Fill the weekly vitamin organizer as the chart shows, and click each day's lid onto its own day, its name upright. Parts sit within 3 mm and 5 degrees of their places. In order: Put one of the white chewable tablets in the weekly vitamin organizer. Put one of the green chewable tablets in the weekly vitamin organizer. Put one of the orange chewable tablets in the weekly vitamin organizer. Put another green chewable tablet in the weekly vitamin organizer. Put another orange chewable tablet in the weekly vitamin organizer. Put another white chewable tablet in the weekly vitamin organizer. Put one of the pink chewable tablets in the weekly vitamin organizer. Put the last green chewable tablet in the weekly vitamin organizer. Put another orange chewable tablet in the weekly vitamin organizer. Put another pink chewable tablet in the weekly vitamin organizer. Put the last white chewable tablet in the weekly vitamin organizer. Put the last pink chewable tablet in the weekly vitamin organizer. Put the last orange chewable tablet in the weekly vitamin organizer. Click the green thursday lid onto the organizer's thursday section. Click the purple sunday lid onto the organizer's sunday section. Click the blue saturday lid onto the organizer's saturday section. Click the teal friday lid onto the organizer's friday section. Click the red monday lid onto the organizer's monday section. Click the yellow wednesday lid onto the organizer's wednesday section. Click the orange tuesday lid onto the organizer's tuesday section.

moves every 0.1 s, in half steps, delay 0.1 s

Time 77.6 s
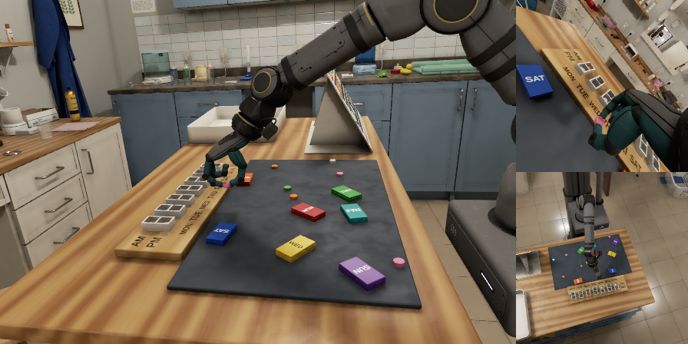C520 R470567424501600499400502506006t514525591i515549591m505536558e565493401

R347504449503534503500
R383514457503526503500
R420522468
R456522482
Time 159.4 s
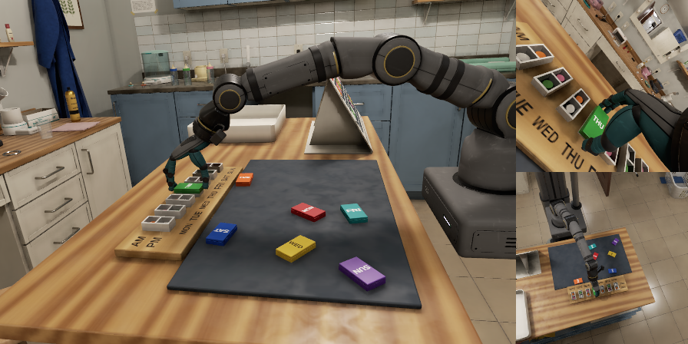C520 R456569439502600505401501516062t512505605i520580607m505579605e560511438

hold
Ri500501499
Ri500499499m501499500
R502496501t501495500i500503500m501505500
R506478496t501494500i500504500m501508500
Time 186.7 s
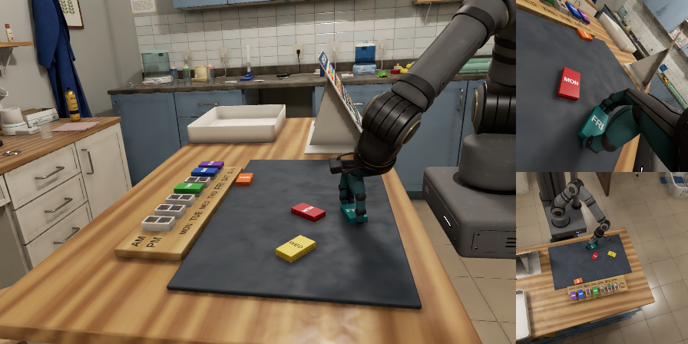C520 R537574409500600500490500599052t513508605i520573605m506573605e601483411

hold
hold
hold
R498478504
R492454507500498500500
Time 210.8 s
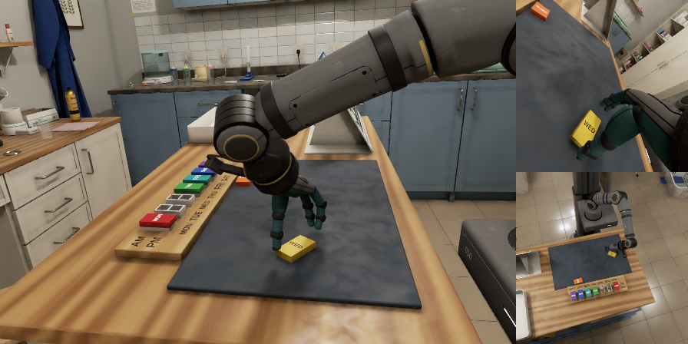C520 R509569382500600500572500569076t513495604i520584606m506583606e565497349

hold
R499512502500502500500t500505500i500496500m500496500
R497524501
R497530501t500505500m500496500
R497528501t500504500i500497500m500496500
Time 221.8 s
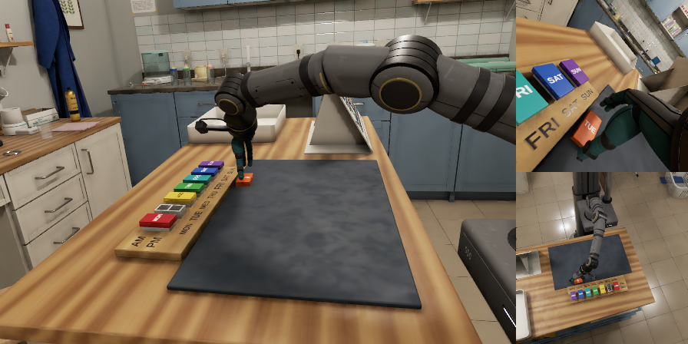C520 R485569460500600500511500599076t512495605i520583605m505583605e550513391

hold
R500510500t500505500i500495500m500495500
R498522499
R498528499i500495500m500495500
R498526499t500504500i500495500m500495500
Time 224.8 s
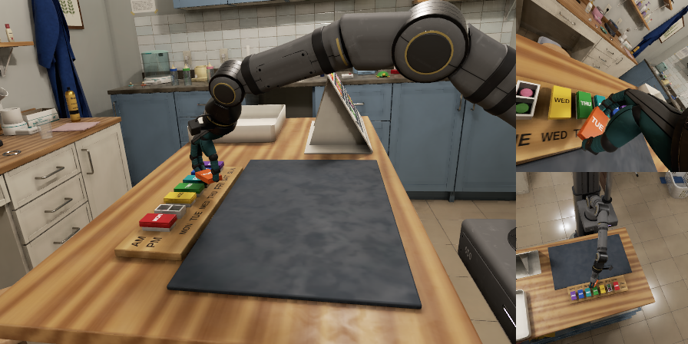C520 R466562435501600500436500577052t513506605i520571605m505571605e555502386

R438498419499418502500
R440504424499422502500
R446510431499430502500
R458520448499448502500
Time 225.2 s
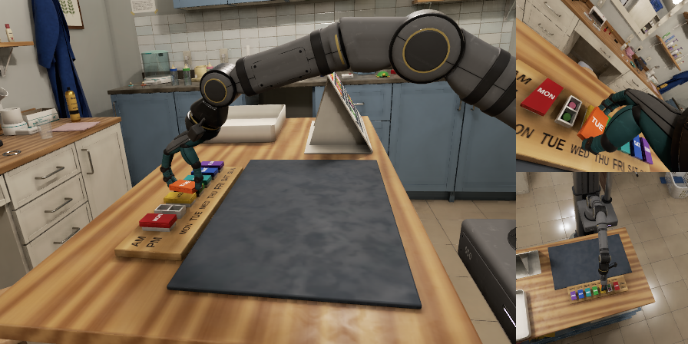C520 R456563423501600501409500542052t513506605i520571605m505571605e554504390

R471528462497466501500
R483524479
R492516490
hold
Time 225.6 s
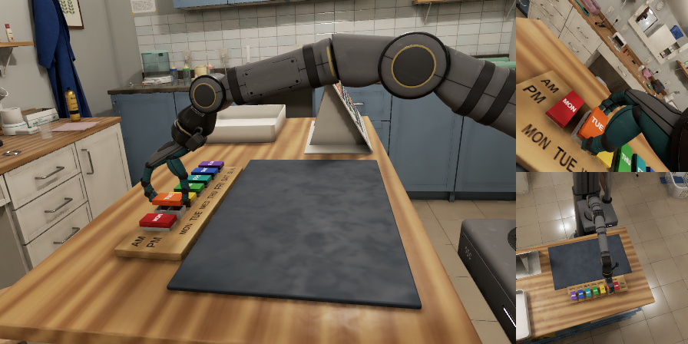C520 R450566416500600500402500520052t513506605i520571605m505571605e552510393

hold
hold
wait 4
R502502501
R502506501
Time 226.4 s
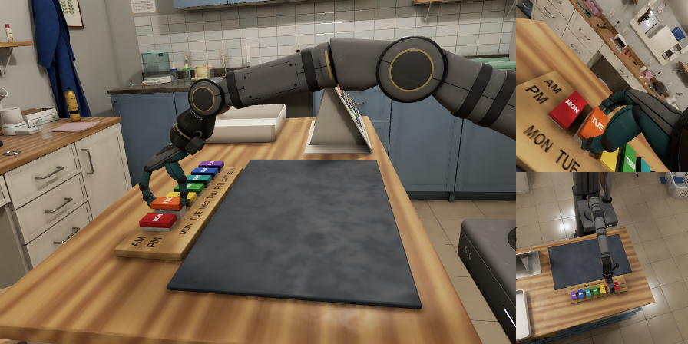C520 R450567415500600500402500519052t513506605i520571605m505571605e551511393

R502508501
R502510501
R502512501
R502512501
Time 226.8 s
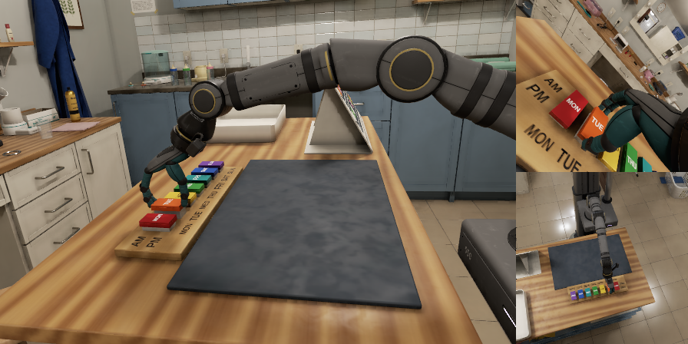C520 R450568415500600500402500519052t513506605i520571605m505571605e551511393

R502514501
R500514500
R500514500502500501500
R500516500
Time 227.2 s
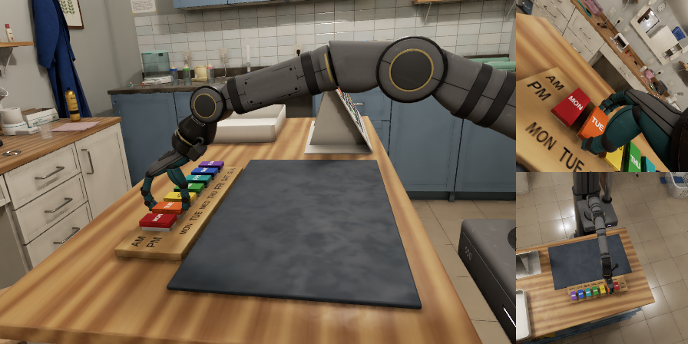C520 R450570415500600500402500519052t513506605i520571605m505571605e551511393

R500518500
R500516500
R500506500
R500496500
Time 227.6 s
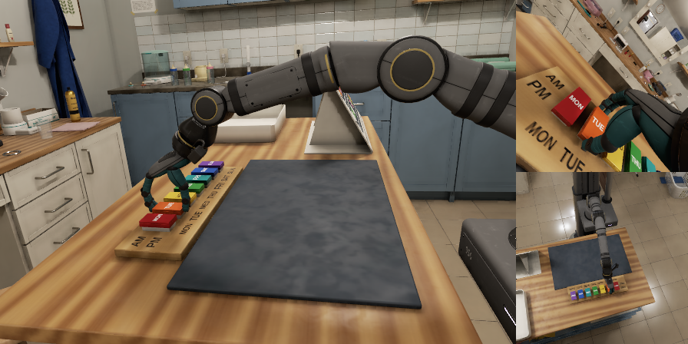C520 R450570415499600500402499519052t513505604i520570605m505570605e551511393

R500494500
hold
hold
hold
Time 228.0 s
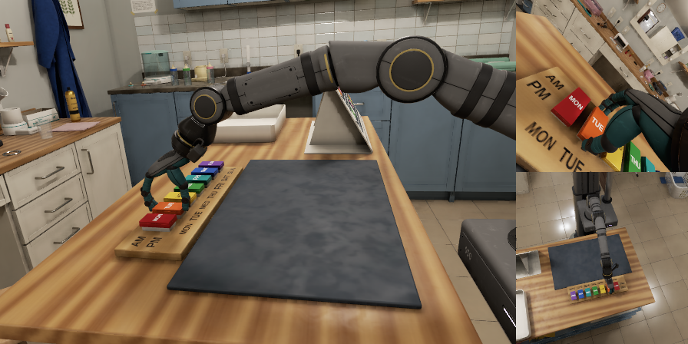C520 R450570415500600500402500519052t513506604i520570605m505570605e551511393

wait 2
Rt500515499i500493500m500493499
Rt500501500i500500501m500499500
Rt500499500i500501500m500501500
Rt500499500i500501500m500502500
Rt500498500i500502499m500502500
Rt500498500i500503500m500503500
Rt500496500i500505500m500504500
Rt500499500m500504500
hold
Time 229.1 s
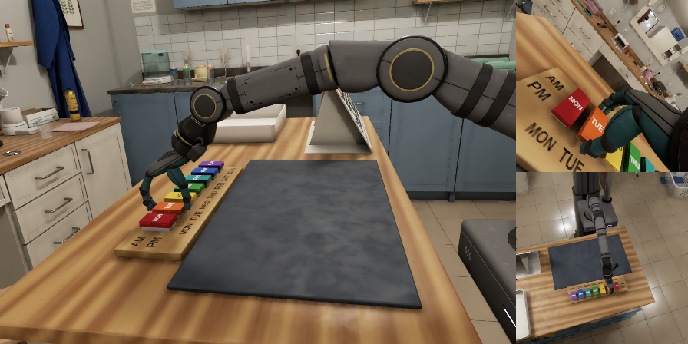C520 R450570415500600500402500519061t512501604i520575605m505575605e551511393

hold
R502486501
R504464502
R512430499
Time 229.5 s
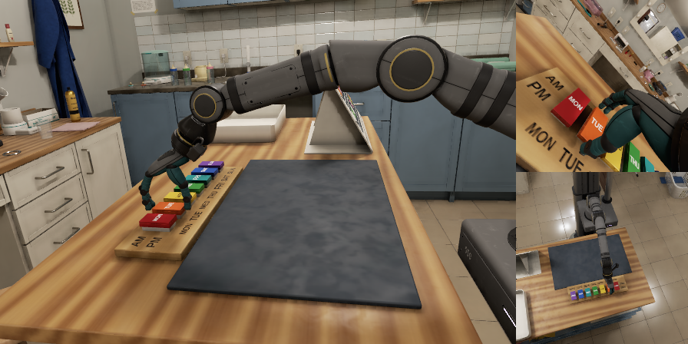C520 R450569415500600500402500519064t512501604i520577605m505577605e551511393

R524396496
R542380491
R562380485
R570398482
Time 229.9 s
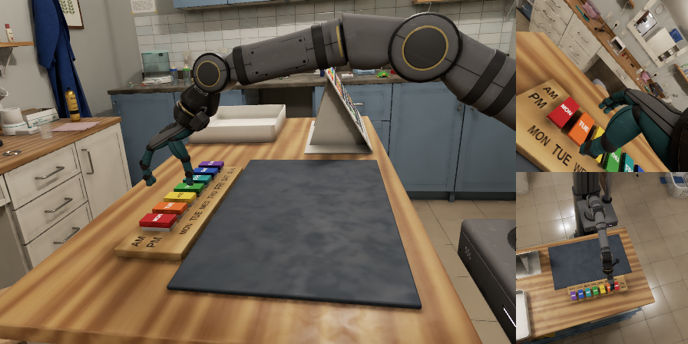C520 R454554414499600500402499519064t512501604i520577605m505577605e555504392

R569424484
R554452488
hold
hold
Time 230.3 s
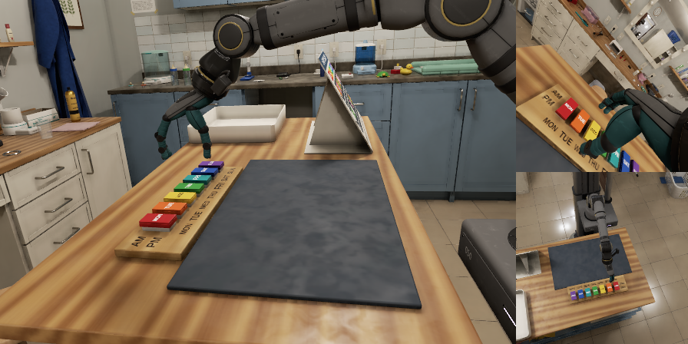C520 R464543412499600500402499519064t512501604i520577605m505577605e565491389

hold
hold
hold
hold
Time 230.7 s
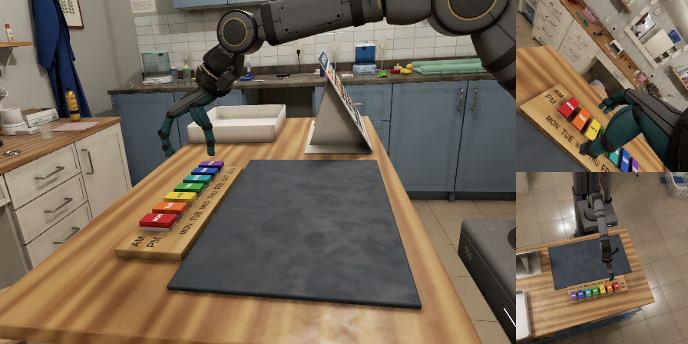C520 R465542411500600500402500519064t512501604i520577605m505577605e567490389

hold
hold
hold
hold
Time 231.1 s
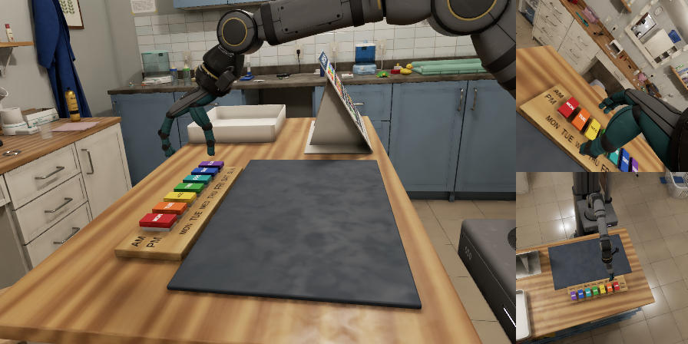C520 R465542411500600500402500519064t512501604i520577605m505577605e567490389

done
